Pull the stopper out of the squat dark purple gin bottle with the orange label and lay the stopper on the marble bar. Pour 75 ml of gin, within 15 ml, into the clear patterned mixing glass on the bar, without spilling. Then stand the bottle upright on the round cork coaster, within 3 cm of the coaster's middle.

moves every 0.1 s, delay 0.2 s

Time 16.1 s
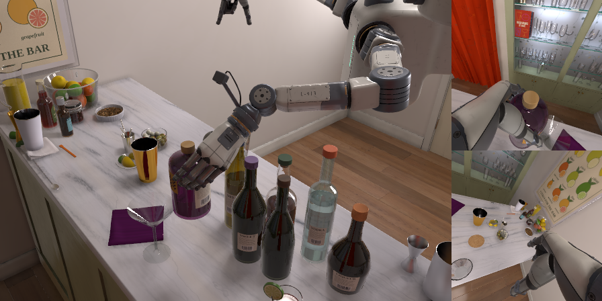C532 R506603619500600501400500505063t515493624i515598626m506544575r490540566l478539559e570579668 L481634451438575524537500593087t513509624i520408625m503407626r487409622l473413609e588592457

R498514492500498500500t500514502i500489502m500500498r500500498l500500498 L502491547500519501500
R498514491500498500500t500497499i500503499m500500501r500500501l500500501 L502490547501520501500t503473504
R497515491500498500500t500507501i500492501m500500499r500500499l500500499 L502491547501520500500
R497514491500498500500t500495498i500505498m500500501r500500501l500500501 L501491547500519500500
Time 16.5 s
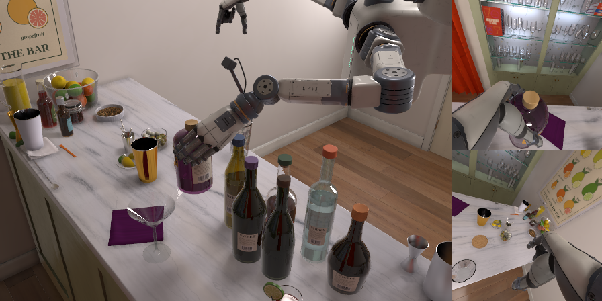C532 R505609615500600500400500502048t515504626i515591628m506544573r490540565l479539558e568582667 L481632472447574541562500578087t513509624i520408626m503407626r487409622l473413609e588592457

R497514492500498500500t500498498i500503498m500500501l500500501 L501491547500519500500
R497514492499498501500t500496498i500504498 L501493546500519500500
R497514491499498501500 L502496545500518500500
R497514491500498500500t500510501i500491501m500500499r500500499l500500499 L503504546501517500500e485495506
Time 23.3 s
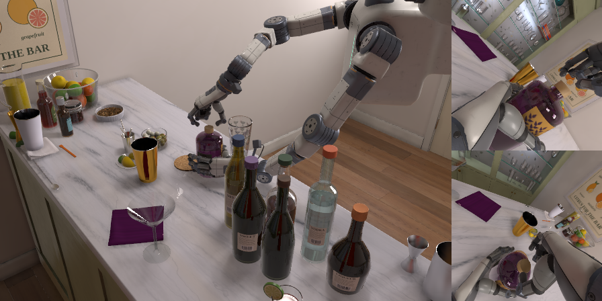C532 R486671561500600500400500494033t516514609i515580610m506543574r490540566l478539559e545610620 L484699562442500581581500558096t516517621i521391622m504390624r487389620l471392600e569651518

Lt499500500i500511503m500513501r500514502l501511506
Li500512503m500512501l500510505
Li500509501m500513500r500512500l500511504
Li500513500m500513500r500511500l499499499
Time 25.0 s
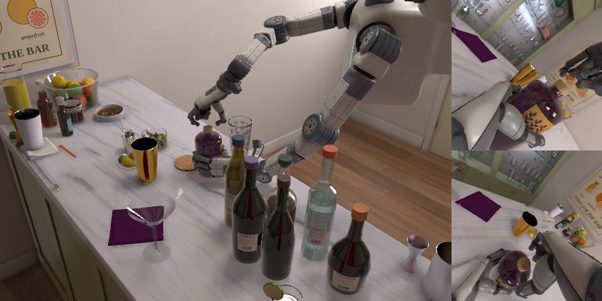C532 R486671561500600500400500494033t516514609i515580610m506543574r490540566l478539559e545610620 L484699562441501581581501559081t519509623i521412625m504413625r488412622l472406608e569651518

hold
R499501500
R499501500
R499501500 Lt492476502m501511498l501505502
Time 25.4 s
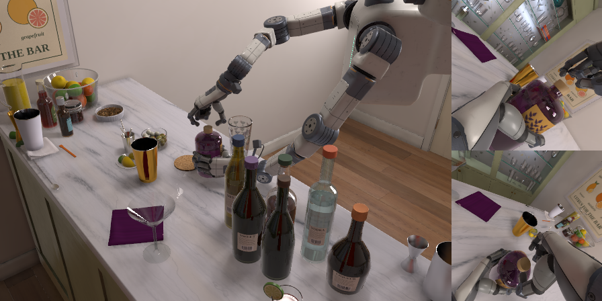C532 R485671561500600500400500494033t516514609i515580610m506543574r490540566l478539559e545610620 L484699562442501581581501558081t519509623i521412625m504413625r487412622l472405607e569651518

hold
hold
R500505502t500502500i500498500 L498499501
R500510504t500506499i500495499m500500498r500500498l501500499 Lt493477502l501504501
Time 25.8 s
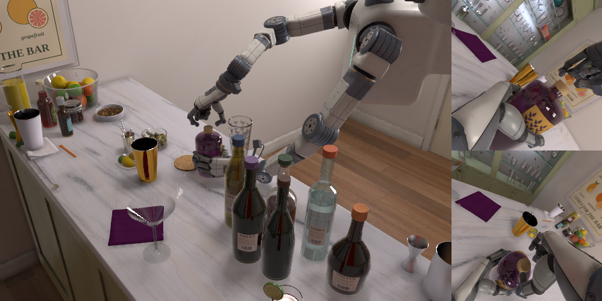C532 R485671561500600500400500494033t516514609i515580610m506543574r490540566l478539559e545610620 L484699562442500581581501558081t518509623i521412625m504412625r487412622l473406607e569651518

R500516505t500503500i500497500m500500499r500501500l501500500
R499519504t501507499i501494498m500500497r500501498l500501498
R499517502t501502498i501499498m500500501r500500501l500500501
R500512500t501501498i501498498
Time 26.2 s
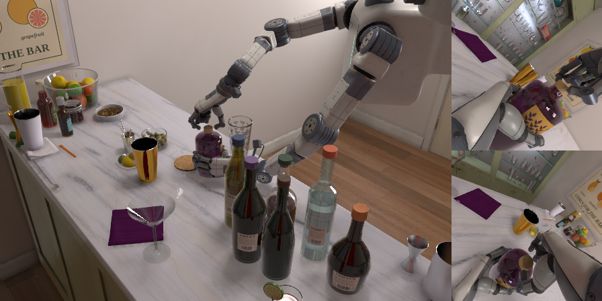C532 R485677563500600500400500494026t516519608i516575609m506543573r490541565l479539559e546613620 L484699562442500581581501558081t518509623i521412625m504413625r488412622l473405607e569651518

Rt500501499i500495500
R501507499t500498500i500495500 Lt492477502l501506502
Ri501495500
Ri501495500
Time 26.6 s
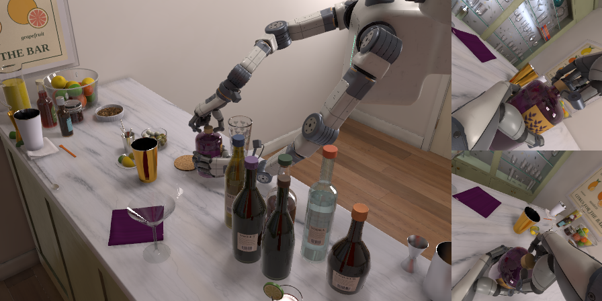C532 R485679563499600500400499494021t516520607i517570608m506543570r490540566l479539560e546614620 L484699562442501581581501558081t517509623i521412625m504413625r487412622l473405607e569651518

Ri501495500
Ri500495500 Lt491478502
Ri500495500
Ri501495500
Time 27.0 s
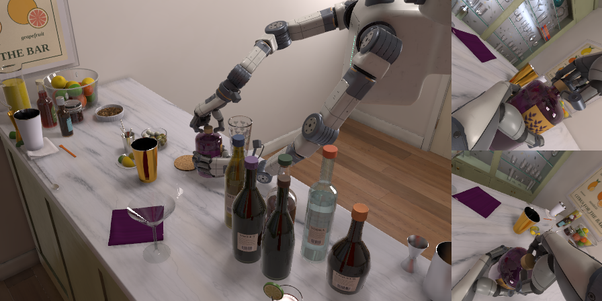C532 R485679563499600500400499494020t516518607i518564608m506543570r490540566l479539560e546614620 L484699562442501581581501558082t517509623i520412625m504413625r487412622l472405607e569651518

Rt500506499i501496498m500501503r500500499l500500499
Rt501512497i502491495m500501501r500500497l501500497
Rt501516496i502487492m500501498
Rm500500497r500500497l501501497
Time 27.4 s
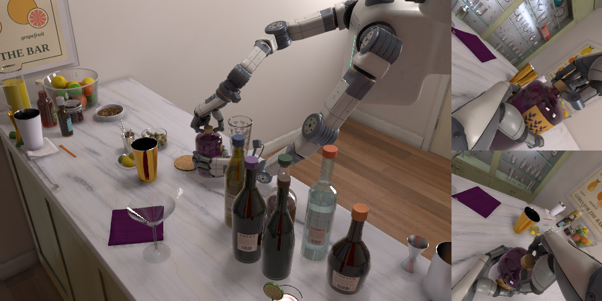C532 R485679563499600500400499494016t517522607i518562608m506543569r490540565l479539559e546614620 L484699562442500581581501558082t517509623i520412625m504413625r487412622l472405607e569651518

Rt500513495m500500497r500500497l501500497
R501503500m500500497r500500497l500500498
R501501500m500500497r500500497l500500498 Lt491479502l502507502
R500500500
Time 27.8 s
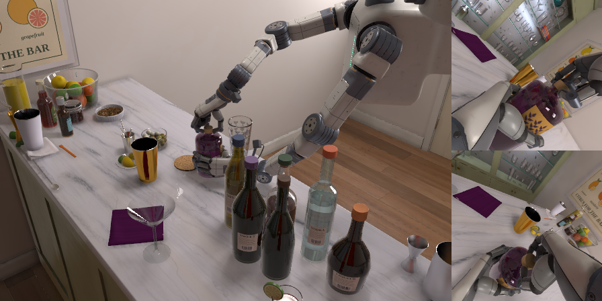C532 R485679562500600500400500494014t518524607i518563607m506544566r490540561l479539555e546614620 L484699562442500581581501558082t517509623i520413625m504413625r487412622l472405607e569651518

R500499500t499510495m500501498r500501497l500501498
R499498500
R499497500t498505496i502489495l500501498
R500496500t498500497i502493497m500500499r499501498
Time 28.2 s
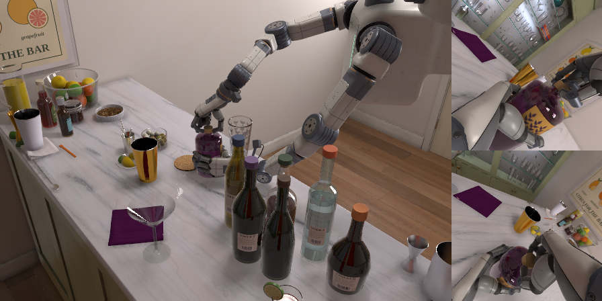C532 R485679563500600500400500494014t518525607i518564608m506545563r490541558l479540553e546614620 L484699562442500581581501558082t517510623i521413625m504413625r487412622l473405607e569651518

R500495500t498502497i502491496l500501499
R500495499t498504497i502489495r500501499
R500495500t499507497i502488494r500502499
R500494500t499508496i502486493
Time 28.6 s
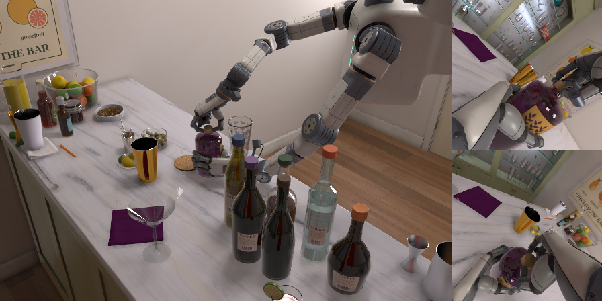C532 R485678563500600500400500494015t517524607i518564608m506545562r490542556l478541551e546614620 L484699563442500581581501558082t517510623i521413625m504413625r488412622l473405607e569651518

R500494500t499509495i503484491
R500493500t499510494i503484490 Lt492479502m501511499r500506500
R500492500t499514493i503479489 L501500499
R500492499
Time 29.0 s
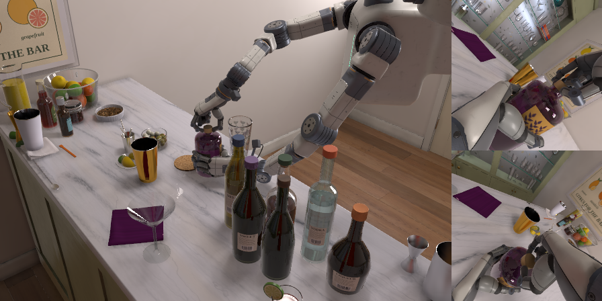C532 R485678563500600500400500494014t518525608i520564609m506545562r490543556l478541551e546614620 L484698563442500581581501558082t517510623i521413625m504413625r487412622l473406607e569651518

R502496501
R501499504t502514495i502489495
R500498504i502490495
R500494504t500510496i502489494 Lt494479502i500517499l500507503
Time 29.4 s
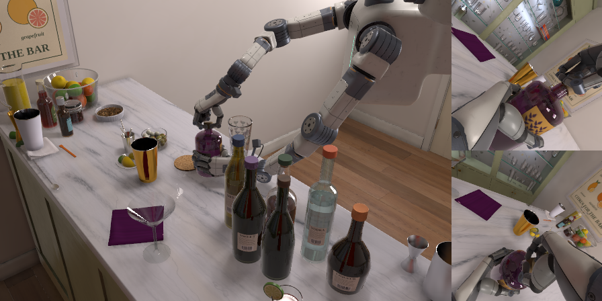C532 R485675561500600500400500493000t519534603i519552605m506545562r490543556l478541551e546612621 L484698563442501582582502558082t516510623i521413625m505413626r487412622l474405607e568651519

R501491504t500509496i503488493
R500487504t500510495i503487492
R501489503t500511495 Lr500505500l500505502
R500493500t500512494m500500501
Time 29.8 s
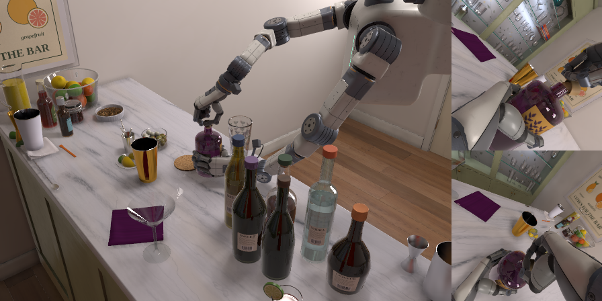C532 R485671562500600500400500494000t520538604i520549606m506545562r490543556l478541551e545611622 L484699563442501582582501558082t516509623i521413625m505413626r487412622l473406608e569651518

Rt500513493e499495500
R501501500t500513493 Lt495479502
R501501500
hold
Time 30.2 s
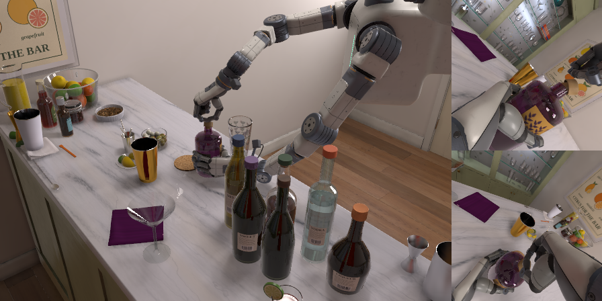C532 R485669563500600500400500494000t519539604i520549607m506545563r490543556l478541551e545609622 L484699563442500582582501558082t516509623i521413625m505413626r487412622l472406607e568651519

L500500500500500500500
R500499500t500508496i502494494m500500501r500499501l500500501
R500497500t498493502i499511500m500500502r500499503
R500495501498500500500t496479505i497525502m500497507r500499506l501498505
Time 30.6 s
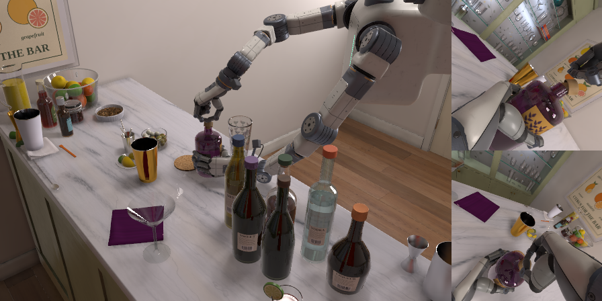C532 R485669563500600500400500494000t519539605i520549607m506545563r490543556l478541551e545609622 L484699563442500581581501558082t516509623i521413625m505413626r487412622l472406607e568651519

R500494502496501500500t497475505i496528503m500499506r500498506l500498504
R500495504493501500500t498483501i497520501m500500506r500499503l500499503
R501497506490501501500t500492499i499509500m500501506r500500502l500500502 Lt496479502
R501499508488502501500t500497499r500500502
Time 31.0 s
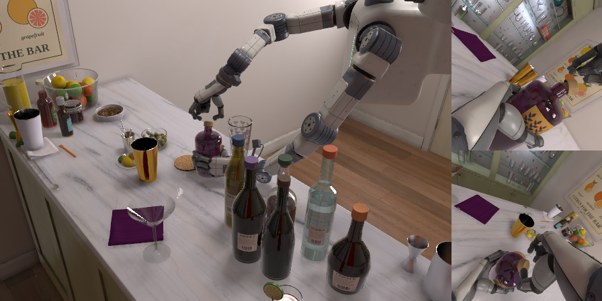C532 R485666563500600494400500494029t516517609i516577609m507544570r490541562l478540556e545609626 L484699563442500581581501558082t516509623i521413625m505413626r487412622l472406607e568651519

R501500508487502500500t500499500l501500502
R501500507487502500500i500499500r500500502
R501501506487502500500r500500502l500500502
R501501506486502500500
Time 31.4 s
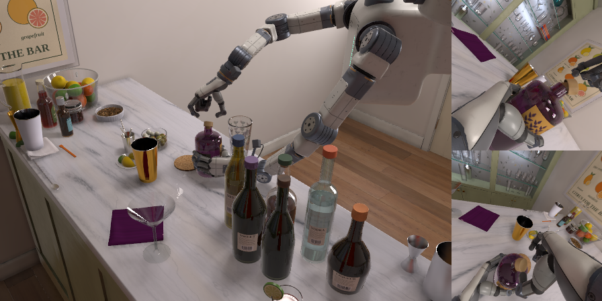C532 R486666566499597476400498497033t516514608i516580609m506544575r490541564l479540558e548612635 L484699563442501581581501558081t516509623i521413625m505413626r487412622l472406607e568651519

R501502505486502501500
R501503504486502501500
R500503503487502500500e509508512
R500503503487502500500
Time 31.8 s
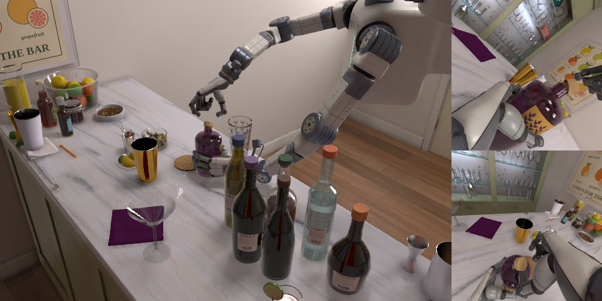C532 R486667567497590457400497501032t516514608i516579609m506544575r490541566l478540559e553617642 L484699563442501581581501558081t517509623i521413625m505413626r487412622l472406607e568651519

R501504502488502501500
R501503502490502501500
R500502502494501500500
R500501500497500500500
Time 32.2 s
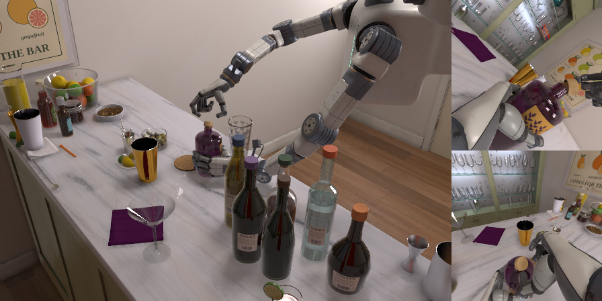C532 R486668568495581442400497504032t516514608i516579609m506544575r490541566l478540559e557621646 L484699563442501581581501558081t517509623i521413625m505413626r487412622l472406607e569651518

hold
hold
R500502499t500501499i500500499
R500504497t500501500i500500499
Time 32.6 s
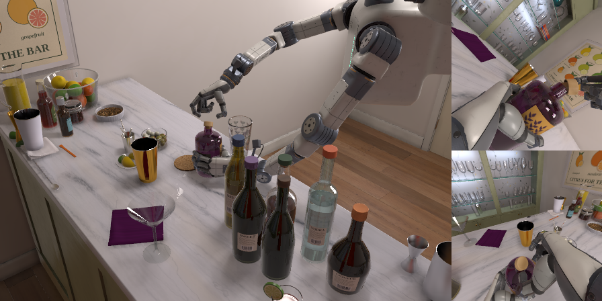C532 R486668568495579439400497504032t516514608i516579609m506544575r490541566l478540559e558622647 L484699563442500581581501558081t517509623i521413625m505413626r487412622l472406607e569651518

R500507495t500504499i500497499m500500499l501500500
R500509494t500501500i500499500
R499509494t500502500i500498500
R499509494t500499500i500499499
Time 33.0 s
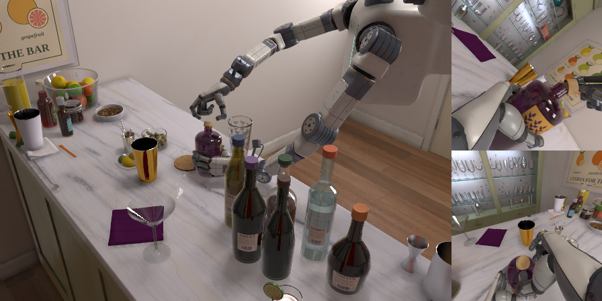C532 R486671566495579439400497504029t516517608i516577608m507544574r490541566l479540559e557623645 L484699563442500581581501558081t517509623i521413625m505413626r487412622l472406607e569651518

R499508495t500501500i500497499 Lt497479502m500510498r501504500
R500505497t500500499i500500499m500500501
R500502498i500501500
hold
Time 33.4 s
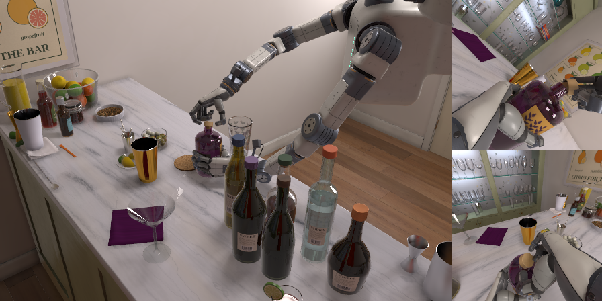C532 R485674564495579440400497504027t516517607i516575607m507544574r490541566l479540559e557625642 L484699563442500581581501558081t517509623i521412625m504413626r487412622l473406607e569651518

hold
R500500500t501505499i501495500
hold
Rt501505500
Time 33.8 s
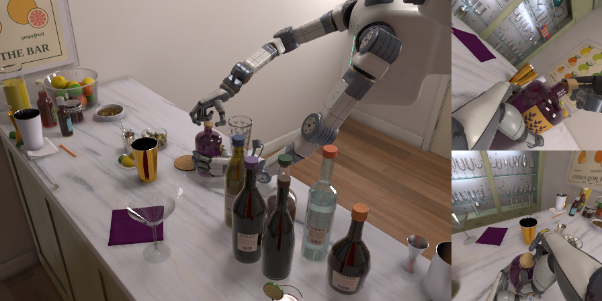C532 R485674564495579440400497504027t516518607i516576607m506544575r490541566l479540559e557625642 L484699563442500582582501558081t517509623i521412625m504412626r487412622l473406607e569651518

Ri500495500
hold
Rt500501500i500495500
Rt500503500i500495501
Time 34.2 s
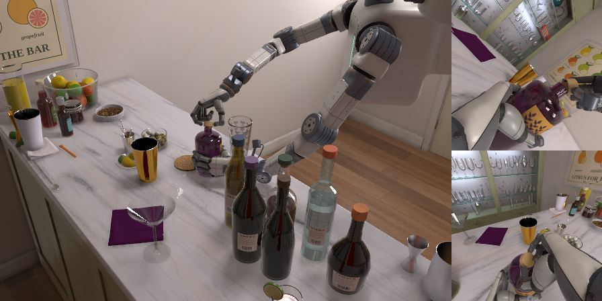C532 R485674564495579440400497504018t517523607i517569607m506544575r490541566l479540559e557625642 L484699563442500582582501558081t517509623i521412625m504412626r487412622l473406607e569651518

hold
Rt500500499i500499499
Rt500502499i501497498m500500498r500500499l500500499
Rt500505498i501495497m500500497r500500497l500500497
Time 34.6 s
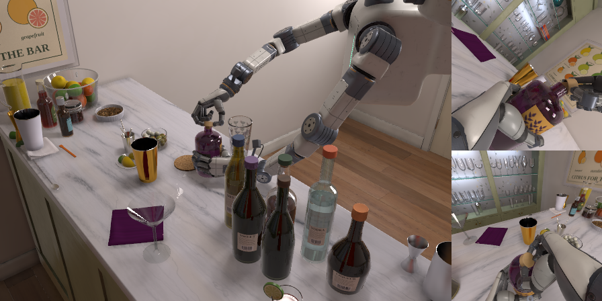C532 R485674564495579439400497504016t517524607i517566608m507544575r490541566l479540559e557625642 L484699563442500582582501558081t517509623i521412625m504412626r487412622l473406607e569651518

Rm500500497
Rt501506498i501493497m500500497r500500497l501500498
Rm500500497r500500497l501501498
Rm500500497l501501498
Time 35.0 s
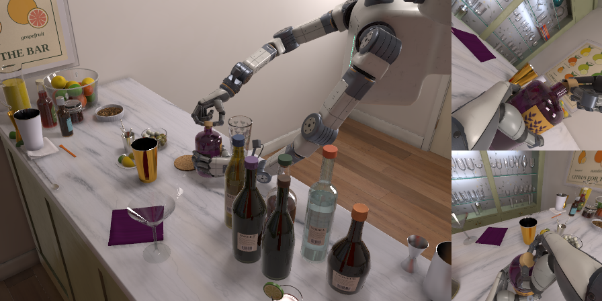C532 R485674564495579440400497504015t517525606i517566608m507544571r490541563l479540556e557625642 L484699563442500582582501558081t517509623i521412625m504412626r487412622l473406607e569651518

Rt500505498m500500497r500500497l500500498
Rm500500497l500500498
Rm500500497r500501497l500500498
hold
Rm500500497r499501498l500501498
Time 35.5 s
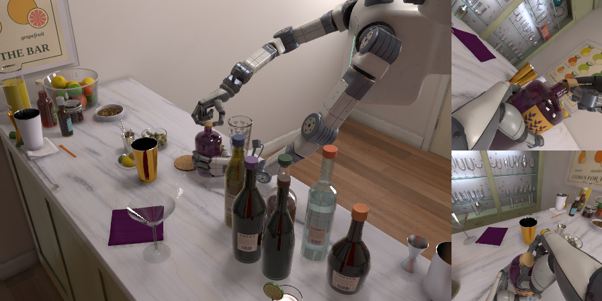C532 R485674564495579440400497504015t518526606i517567608m507544566r490541559l479540553e557625642 L484699563442500582582501558081t517509623i521412625m504412626r487412622l473406607e569651518

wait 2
R500499500m500501499r500501499
R500497501
R500494502
R500493503501500500500
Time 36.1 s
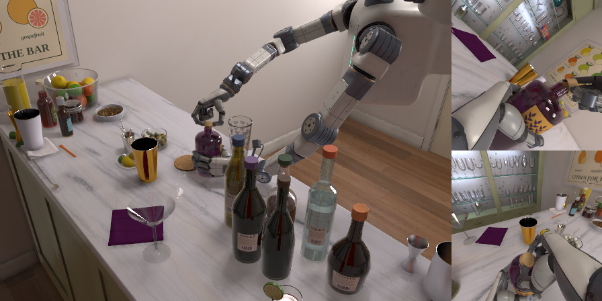C532 R485674564495579440400497504015t518526607i517567608m507545563r490542556l478541551e557625642 L484699563442500582582501558081t517509623i521412625m504412626r487412622l473406607e569651518

R500492504504499500500
R501491505508498500500e494486502
R501491506512498500500e491481501
R501492507516497500500e490481498
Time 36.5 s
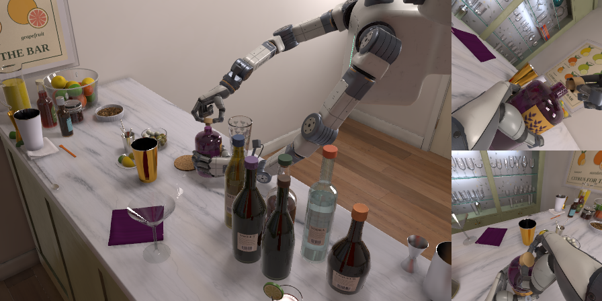C532 R486671565495582443400496503015t518526607i517567608m507545563r490542556l478541551e556622644 L484699563442500581581501558081t517509623i521412625m504412626r487412622l473406607e568651519

R501492507517496500500
R500492506515496500500
R500494504511497500500
R501497502507499500500
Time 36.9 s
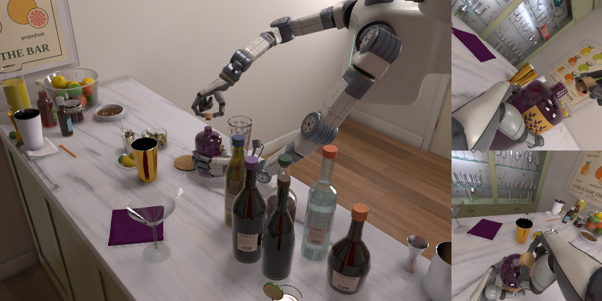C532 R486667569497593462400496498015t518526607i517567608m507545563r490542556l478541551e552614642 L484699563442500582582501558081t517509623i521412625m504412626r487411622l473406607e568651519

R501499501504500500500
Lt496479502l502506502
hold
hold
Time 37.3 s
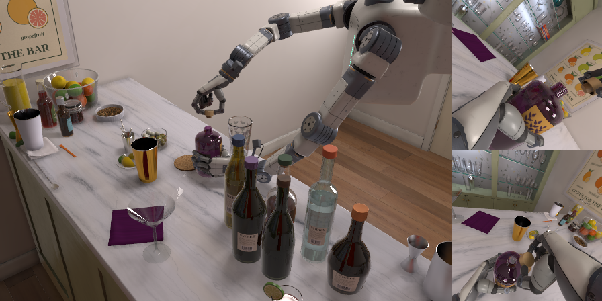C532 R486666571497596471400496496015t518526607i517567608m507545563r490542556l478541551e551612641 L484699563442500582582501558081t517509623i521412625m504412626r487411622l473406607e568651519

hold
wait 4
R501499505500498500500t498505498i501492497
R502499512501496501500
R503501522503494501500
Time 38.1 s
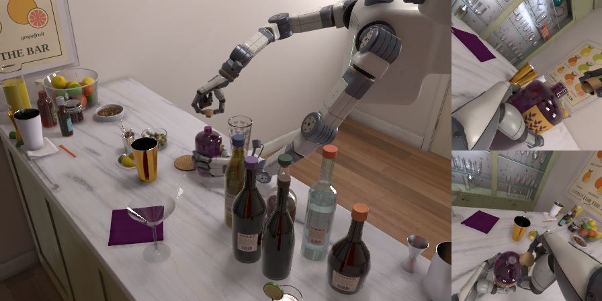C532 R486666571498596471400496495015t517526607i517567608m507545563r490542556l478541551e551612642 L484699563442500582582501558081t517509623i521412625m504412626r487411622l473406607e568651519

R504504530504491501500
R504510535505488501500 Ll500506502
R504518539506486501500
R504528536506485502500e511499516
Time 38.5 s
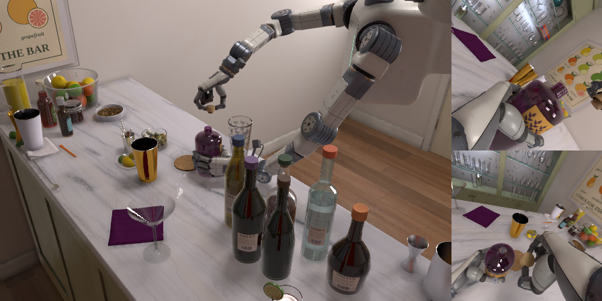C532 R488668583500597476402495482015t516526607i517567608m507545563r490542556l478541551e555610651 L484699563442500582582501558081t517509623i521412625m504412626r487411622l473405607e568651519

R504536532506485502500e507502509 Ll501508503
R504540529506485502500
R504542527506485502500
R503545525507485502500
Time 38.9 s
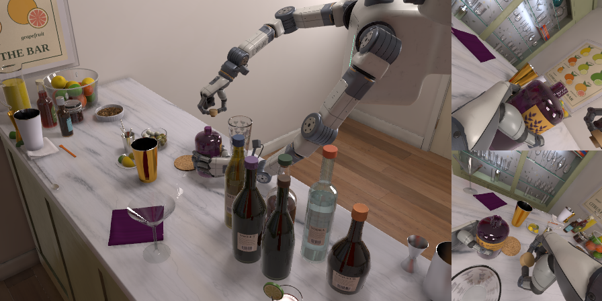C532 R489683598502599485409495460015t516526607i517567608m507545563r490542556l478541551e559611655 L484699563442501582582501558081t517509623i521412625m504413625r487412622l473406608e568651518

R502545522507485502500
R502543517506486502500
R501541511506487502500
R501535506505490502500t501505498
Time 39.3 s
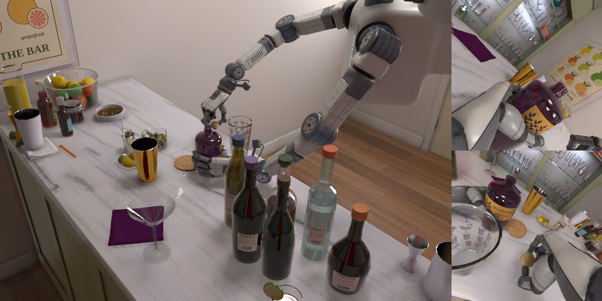C532 R490702608502600495419498441015t516526607i517567608m507545563r490542556l478541551e560621651 L484699563442501581581501558081t517509623i521412625m504413625r487412622l473406608e569651518

R500527502503493502500
R500519501502496501500
R500512500
R500506500 L500497500
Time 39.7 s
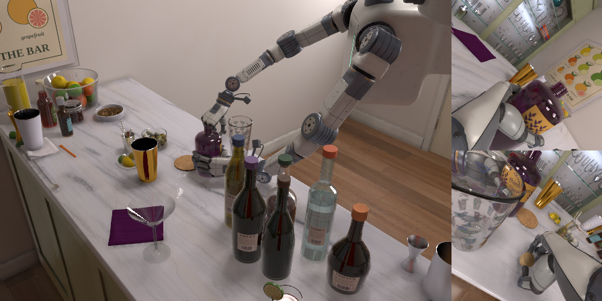C532 R491714610501600499426500432015t517526607i517567608m507545563r490542556l478541551e561631642 L484699563442501581581501558081t517509623i521412625m504413625r487412622l473406608e568651519

R500503500t500503499i501494498 L500494500
Rt500501499i500498499 L501488499500500500500
Rt500499500i500501500 L503482499498500501500
Rt500496500i500503500 L505477497494500502500
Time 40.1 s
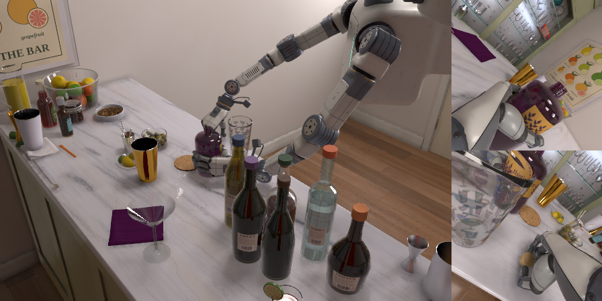C532 R490716610501600500427500432015t517526607i517567608m507545563r490542556l478541551e561632640 L484697563442501582582501558081t517509623i520412625m504413625r487412622l472407608e570652514

Rt499494501i499505500 L509474496490501503500
Rt498491501i499511499m500499505r500500503l500500503 L512474495487501505500
Rt499494500i499508499m500499506r500499504l500499503 L514476495485501505500
R501497501m500500506r500500505l501498506 L516476495484501505500
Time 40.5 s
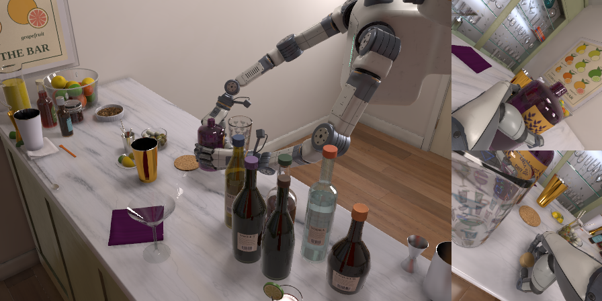C532 R490716610500600500427500432025t516519607i516573608m507545564r490542557l478541552e561632640 L487689560442510581581512557081t517509623i520412625m504413625r487412622l472407608e576651501

R501494501m500500506r500499504 L516476495484501506500t495479502m502510498r500504500l503506502e513493476
R505490502499500502500i500499500m500500505r500500503l500500503 L516477495483502506500
R510487505498500504500m500499504r500500502l500500502 L516477495483502506500
R519485509495501505500r500500502l500500502 L516479498483501505500
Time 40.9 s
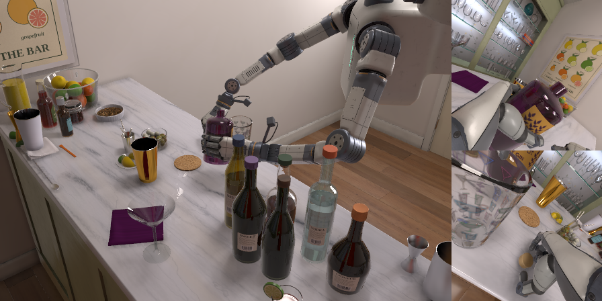C532 R491714610499600499427499432030t516516607i516578607m507544572r490541563l479540557e562630643 L494681558442526577580532550081t517509623i520412625m504413625r487412622l472407608e582648490

R526483513492502507500e528491541 L515482503483501505500
R533485516490502510500r500499501 L513485509483501506500
R536487517490502511500r500499501 L511489514483502506500
R533490516491502510500 L509493516485501504500
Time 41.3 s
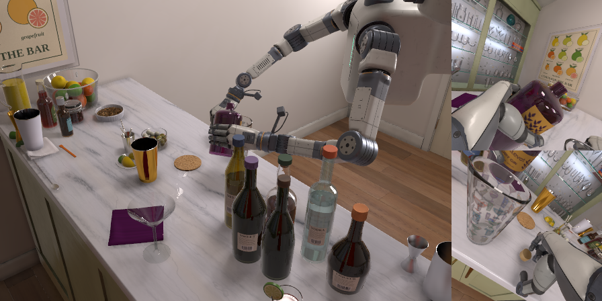C532 R501707615488599489426484435029t516516607i516577607m507543574r490541565l479539559e574628660 L500675558440541569578549539081t517509623i520412625m505413625r487412622l472407608e587646485

R527491514492502508500r500500501 L507495515488501503500
R519494511495501506500r500500501 L505497512491501503500
R512497507497501504500 L503497508494500502500
R505499503
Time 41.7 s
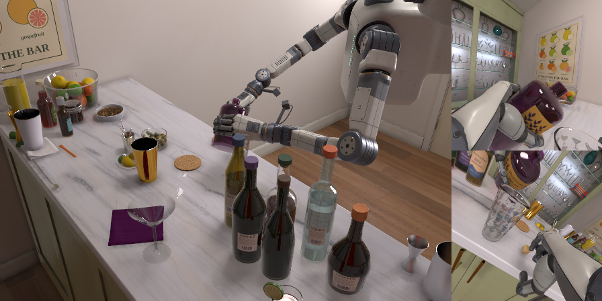C532 R512703621475595480428468439029t516516607i516577607m507543574r490541566l479540559e593632667 L502674564439549561575560527081t517509623i520412625m505413625r487412622l472407608e587648488

L502498501499501500500
L501498499
hold
hold
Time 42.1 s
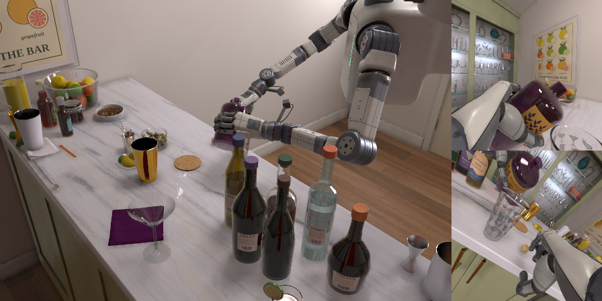C532 R513703621474594478428466440029t516516607i516577607m507543574r490540566l479540559e595633668 L503674565439551561575561526081t517509623i520412625m505413625r487412622l472407608e587648488

R501500500
hold
hold
hold
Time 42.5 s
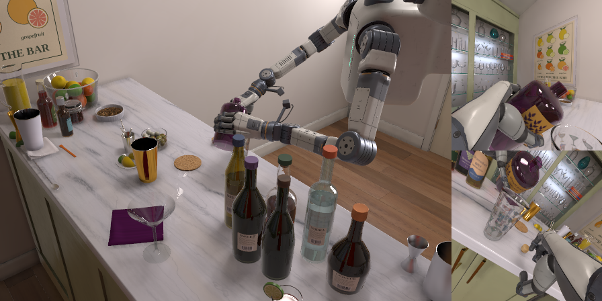C532 R513703621474594478428466440029t516516607i516577607m507543574r490540566l479540559e595633667 L503674565439550561575561526081t517509623i520412625m505413625r487412622l472407608e587648488

L502499499
hold
hold
hold
